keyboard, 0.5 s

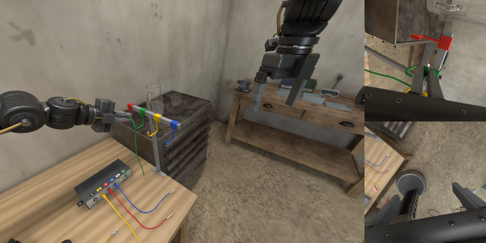R 239 155 339, 0 100 0, 96 0 29, 110. L -222 285 496, 59 45 67, 27 -89 36, 10. Base. Camera 636, 0 53 85, 100 0 0

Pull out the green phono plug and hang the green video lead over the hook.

L> d3 f51 w19 k2 q4 l9 x10
